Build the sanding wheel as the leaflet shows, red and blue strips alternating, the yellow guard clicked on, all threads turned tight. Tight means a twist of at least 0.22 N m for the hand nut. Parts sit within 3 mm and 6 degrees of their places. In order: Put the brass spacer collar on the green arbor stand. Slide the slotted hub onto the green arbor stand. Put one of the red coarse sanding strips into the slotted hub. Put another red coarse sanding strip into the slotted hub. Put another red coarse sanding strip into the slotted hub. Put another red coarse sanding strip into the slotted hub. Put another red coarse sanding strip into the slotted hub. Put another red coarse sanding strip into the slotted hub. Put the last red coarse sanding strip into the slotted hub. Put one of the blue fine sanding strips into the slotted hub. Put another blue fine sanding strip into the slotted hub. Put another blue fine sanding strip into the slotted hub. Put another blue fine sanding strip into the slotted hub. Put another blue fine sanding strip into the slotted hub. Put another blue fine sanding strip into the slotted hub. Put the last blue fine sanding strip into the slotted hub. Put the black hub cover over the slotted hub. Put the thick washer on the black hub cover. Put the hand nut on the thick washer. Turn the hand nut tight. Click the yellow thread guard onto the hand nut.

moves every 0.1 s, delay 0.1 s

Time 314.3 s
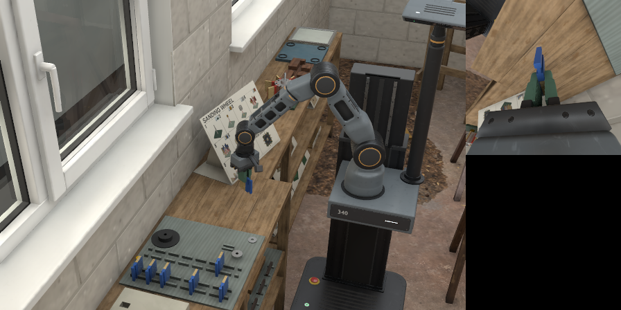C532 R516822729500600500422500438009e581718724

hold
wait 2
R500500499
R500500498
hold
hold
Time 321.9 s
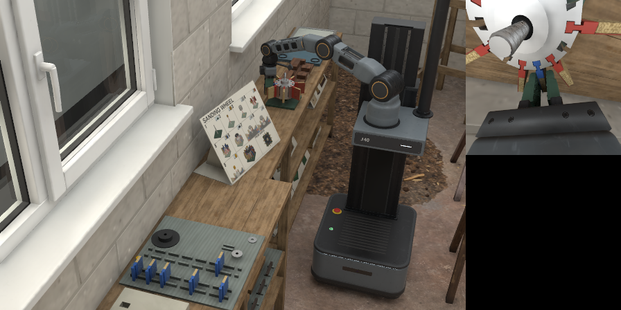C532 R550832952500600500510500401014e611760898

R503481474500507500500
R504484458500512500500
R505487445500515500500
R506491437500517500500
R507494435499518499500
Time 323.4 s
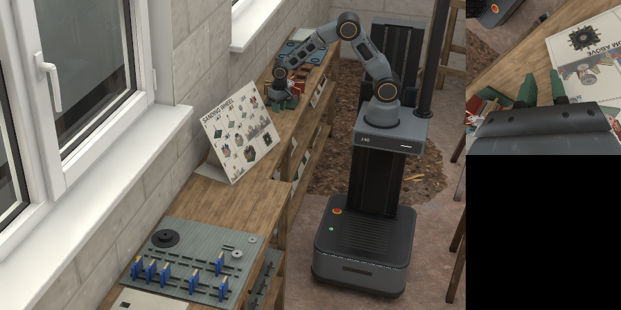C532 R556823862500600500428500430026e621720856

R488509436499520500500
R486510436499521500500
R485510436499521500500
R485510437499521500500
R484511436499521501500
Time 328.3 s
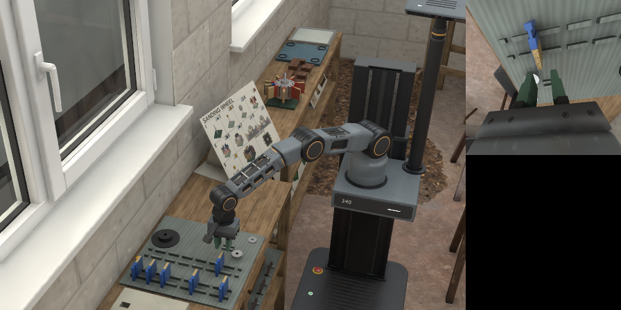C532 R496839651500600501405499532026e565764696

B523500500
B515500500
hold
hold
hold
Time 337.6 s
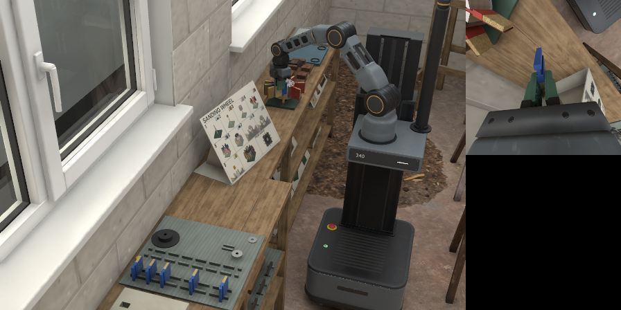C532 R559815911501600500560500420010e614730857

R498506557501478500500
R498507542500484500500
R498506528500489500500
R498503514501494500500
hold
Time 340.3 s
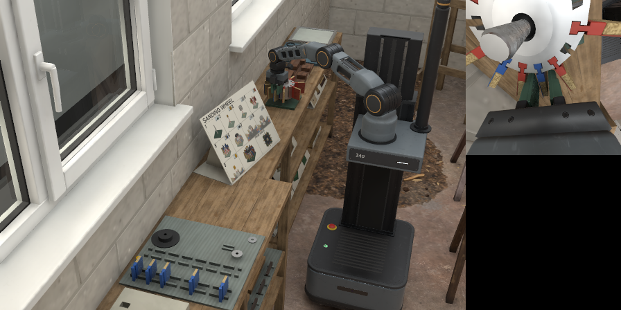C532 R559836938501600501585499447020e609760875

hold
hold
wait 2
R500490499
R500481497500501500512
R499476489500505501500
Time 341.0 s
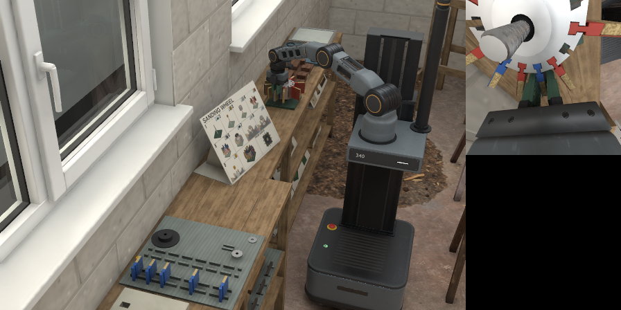C532 R559834938501600501585499447015e609759874

R498478479500510501500
R497481465499518500500
R497485452499524500500
R496488443500528500500
R496491440500530500500
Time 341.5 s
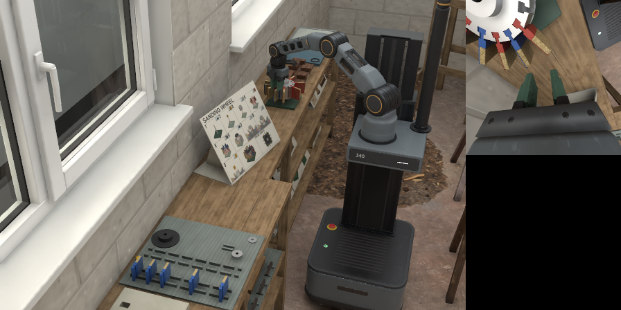C532 R558824923500600500569500427027e611742865

R496493439499531500500
R496495439499531500500
R495496438499530500500
R494497438499531500500
R494498439499531500500
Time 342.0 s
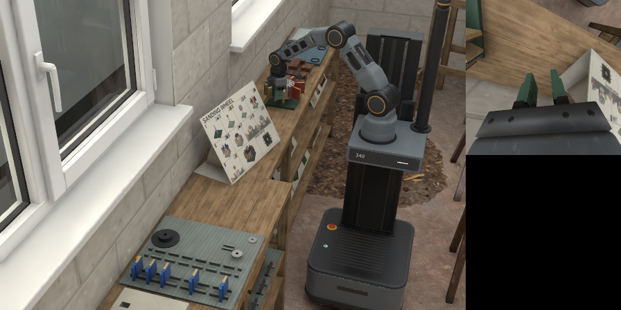C532 R556820891500600501519501402027e613725848

R494499440499530500500
R493499445499528501500
R493499455499524501500
R494500467499517500500
R496501478499511500500
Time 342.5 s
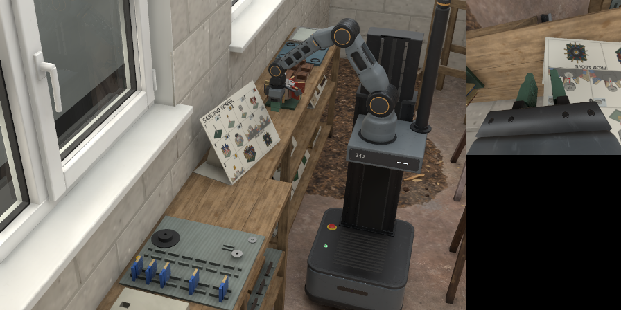C532 R553819861500600501466501406027e615719834

R498501489499506500500
hold
R500499500500500500500
hold
R500500500
B503500500
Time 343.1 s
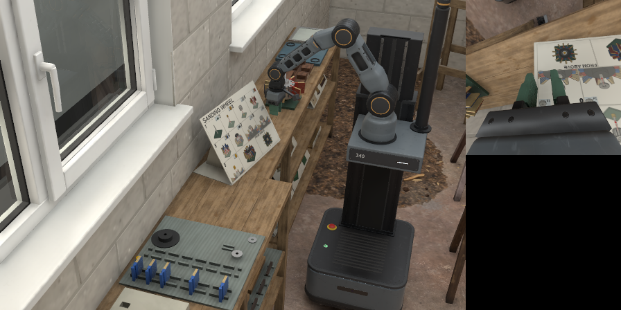C532 R552819855500600500456500410027e615718831

B509500500
B517500500
B524500500
B531500500
B537500501
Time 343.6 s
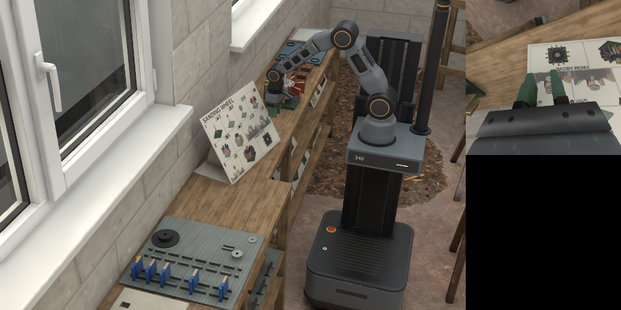C532 R550819849500600500457500410027e613718825

B543500501
B548500501
B553500501
B558500501
B563500500
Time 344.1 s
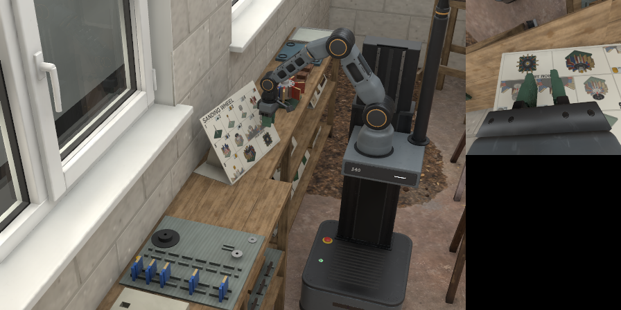C532 R542819827500600500457500410027e605718803

B566500500
B568500501
B571500501
B573500501
B574500501
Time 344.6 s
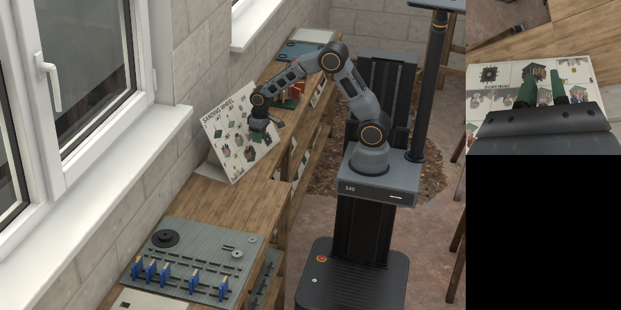C532 R530819792500600500457500410027e594718769

B574500501
B572500501
B572500501
B571500501
B567500501
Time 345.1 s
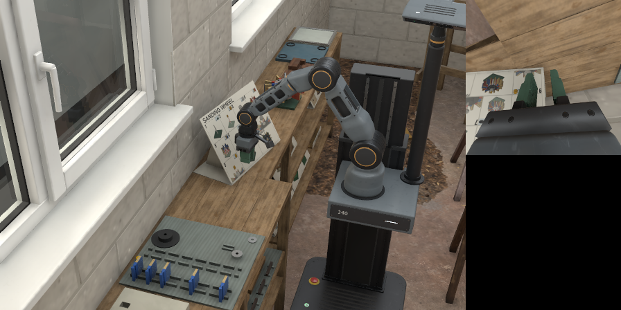C532 R518819755500600500457500410027e581718731

B563500500
B561500500
B556500500
B552500501
B546500501
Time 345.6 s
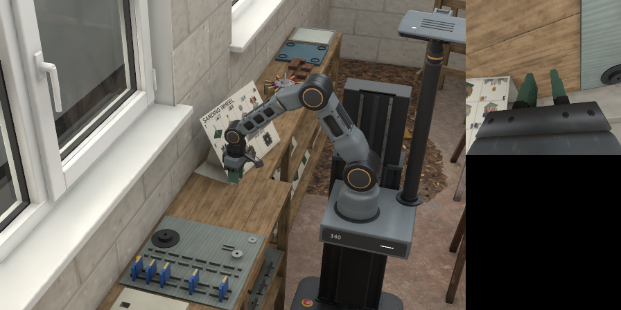C532 R507819722500600500457500410027e570718699

B540500501
B533500500
B527500500
B521500500
B514500500
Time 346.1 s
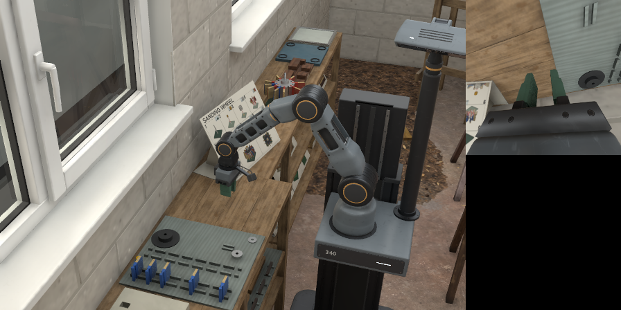C532 R500819703500600500458500409027e564718680

B507500500
hold
hold
R495502492500505500500
R488504483500511500500
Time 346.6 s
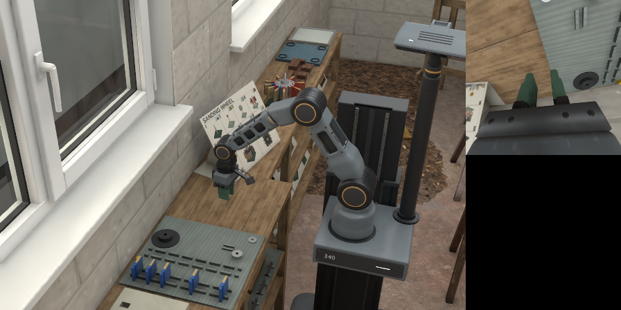C532 R499819699500600500458500409027e563718676

R479507471500517500500
R473510462499522500500
R468511455499527500500
R465512452500530500500
R463513449500531501500
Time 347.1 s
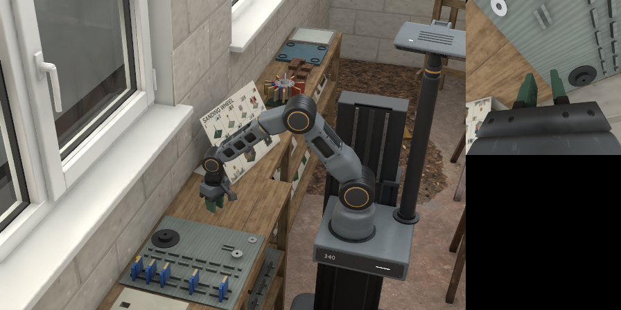C532 R488823683501600500429500429027e554723670

R464513448499531501500
R464513449499531501500
R463513449499532501500
R463514449499532501500
R465514450499531500500
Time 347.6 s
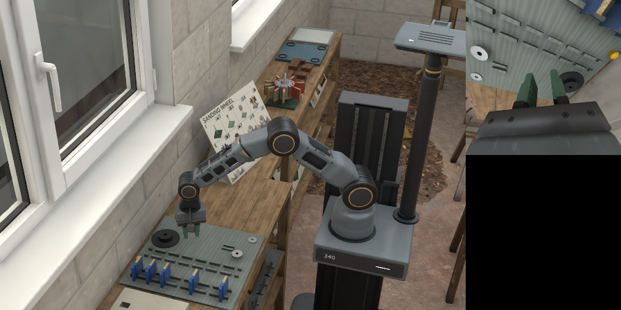C532 R468830656500600500402500480027e541737658

R468513454499528500500
R472512460500524501500
R480510471500517501500
R487508481500511501500
R493504491499506500500
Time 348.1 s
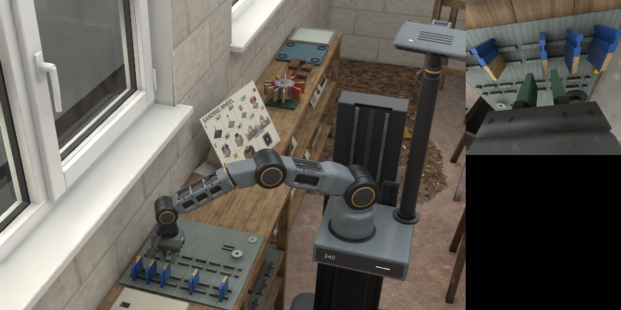C532 R453837633500600501404500527027e531758648

hold
hold
hold
hold
hold
R499499499
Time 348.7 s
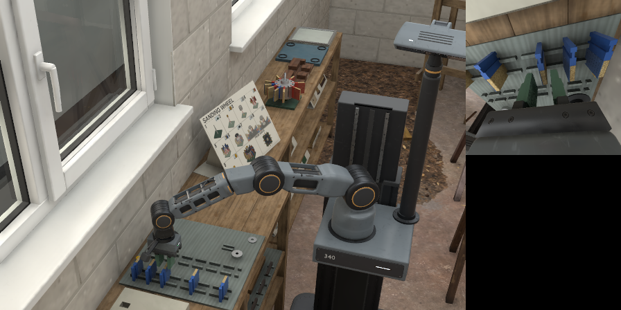C532 R451838631501600500405500532027e530762647

hold
hold
hold
R500507500
R500514499500500501473
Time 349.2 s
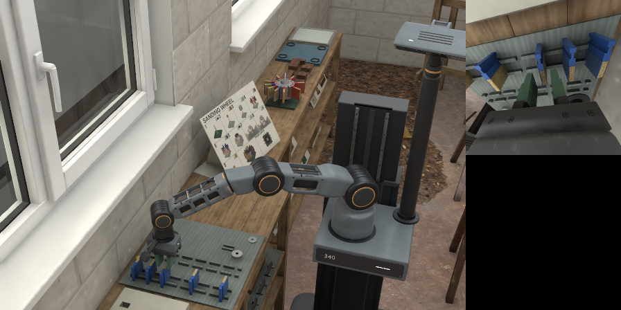C532 R451838631500600500405500532027e530763646

R500516499
R501513499
R501508500
hold
hold
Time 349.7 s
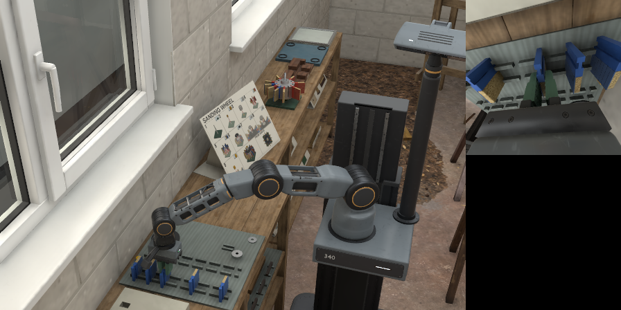C532 R451845631500600500405500532010e529765646

hold
hold
R500492500
R502484502500498500500
R509480509500491500500
R516482518501484499500
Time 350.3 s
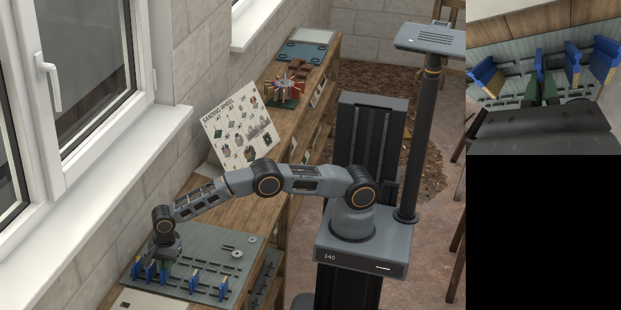C532 R451841631499600500405499531010e530763646

R524483528501476499500
R532484535500469500500
R537485541500463500500
R540486544501460500500
R541488545501459499500
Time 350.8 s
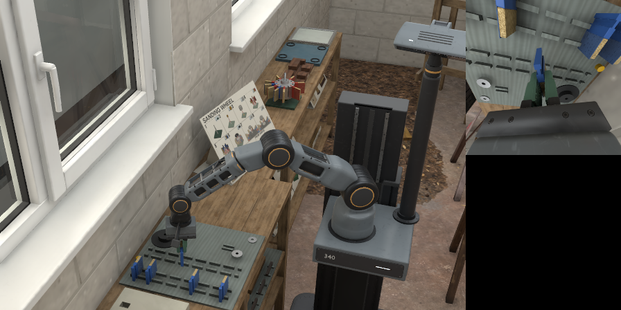C532 R465832646499600500401499483010e539740654

R541489545501460499500
R541490546501460499500
R541490546501459499500
R540490546501459499500
R539490544501461499500
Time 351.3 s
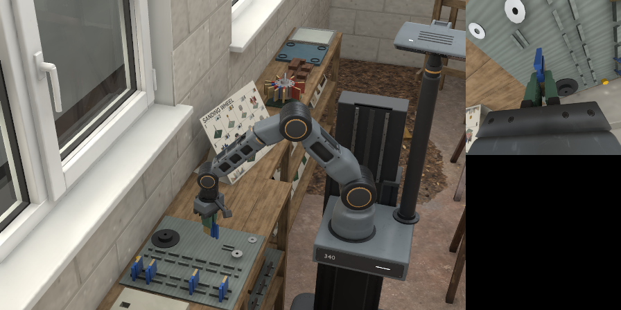C532 R487827671500600500440500420010e553724665

R534491539501466500500
R529493533501471500500
R520495523501479499500
R513497515501486499500
R506499508500493499500
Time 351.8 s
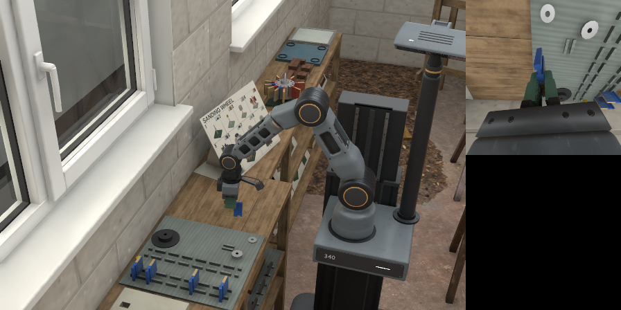C532 R504822689500600500494500400010e565716672

R502500503
hold
hold
hold
B497500500
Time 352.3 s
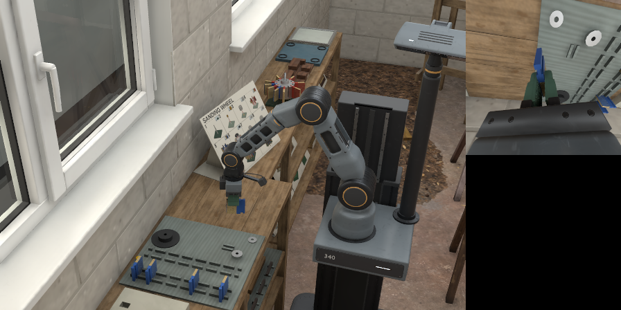C532 R506822691500600500501500400010e566716673

B492500500
B485500500
B478500500
B472500500
B466500499
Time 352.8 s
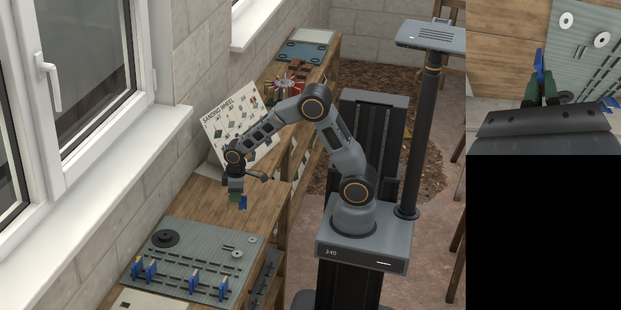C532 R508822698500600500501500400010e568716679

B461500499
B456500499
B450500499
B445500499
B441500499
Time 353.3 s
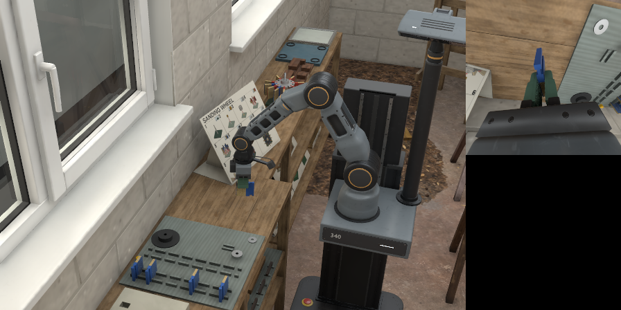C532 R515822721500600500500500400010e575716699

B438500499
B433500499
B431500499
B429500499
B427500499
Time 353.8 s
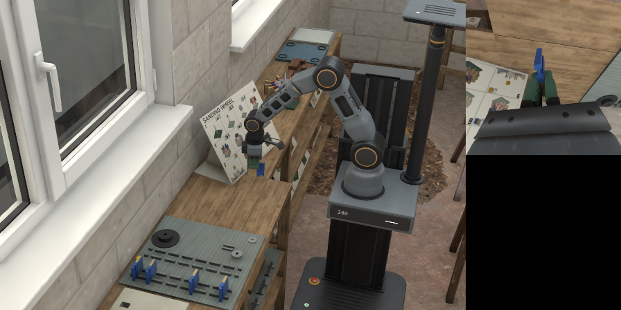C532 R527822754500600500500500400010e585716732

B427500499
B426500499
B426500499
B426500499
B428500499
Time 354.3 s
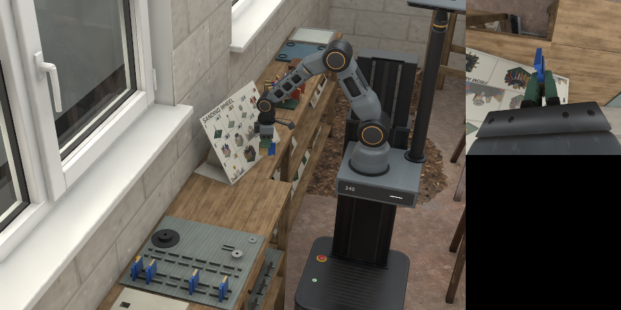C532 R539822793500600500500500400010e598716770

B430500499
B432500499
B433500499
B437500499
B442500500
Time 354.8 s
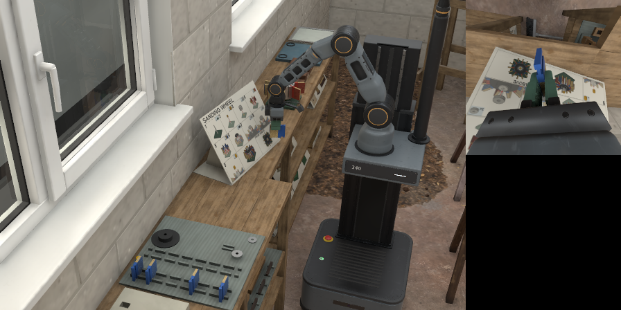C532 R551822828500600500499500400010e610716805

B445500500
B451500500
B456500499
B461500499
B466500499
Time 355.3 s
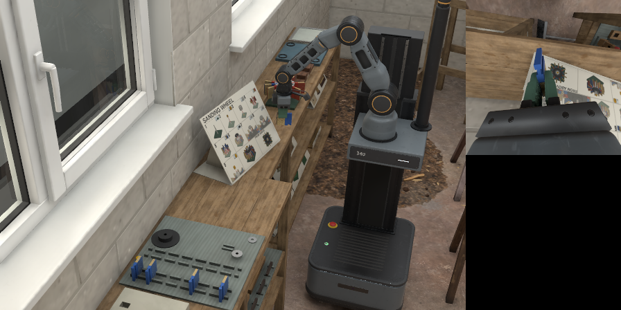C532 R560822854500600500499500400010e619716832

B472500500
B479500500
B485500500
B491500500
hold
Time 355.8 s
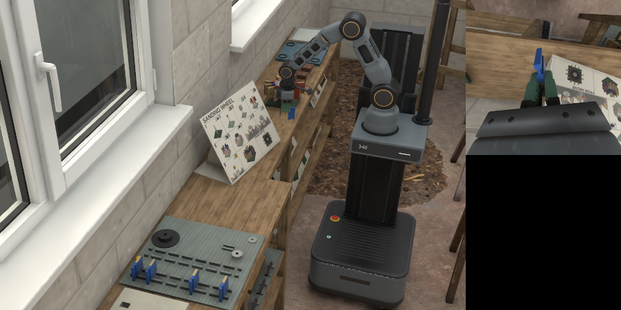C532 R564822865500600500499500400010e624716845

hold
hold
hold
R502498509500493500500
R503497519500485500500
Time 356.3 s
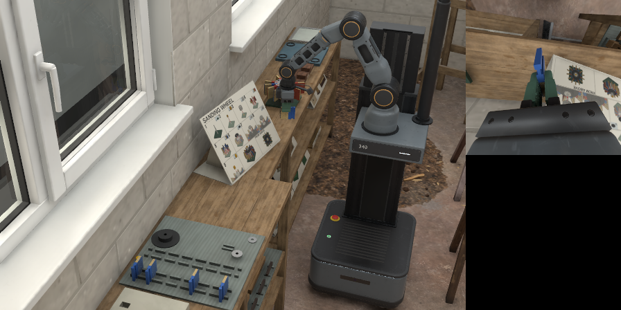C532 R564822866500600500500500400010e624716846

R505495533500476500500
R507493544501467499500
R510491554501458499500
R511491562501451500500
R511491567501448500500
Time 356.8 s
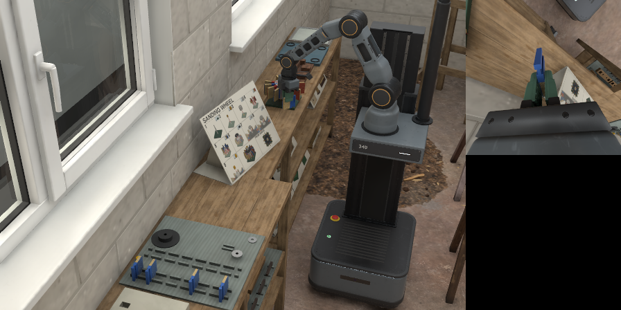C532 R568818888501600500556499417010e626717853

R511492567502448499500
R511495566502449499500
R511498564501450500500
R510502557500455500500
R508505548500462500500
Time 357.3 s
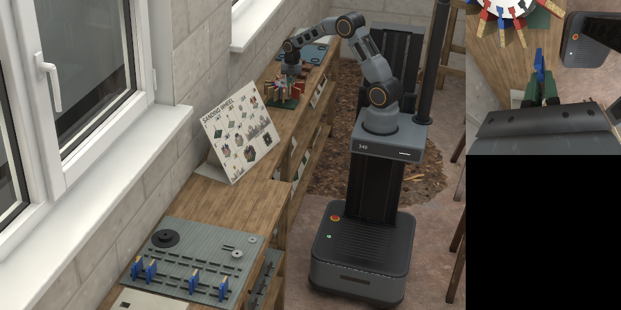C532 R574816923500600500600500496010e626723869

R505506534501473500500
R503505522501483500500
R501503510500491500500
hold
R500500500
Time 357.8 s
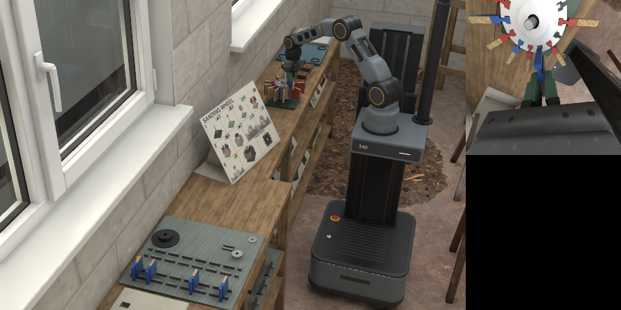C532 R576818936500600500595500532010e625730878

hold
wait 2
R500505500
R500511500
R500518500
R500522500
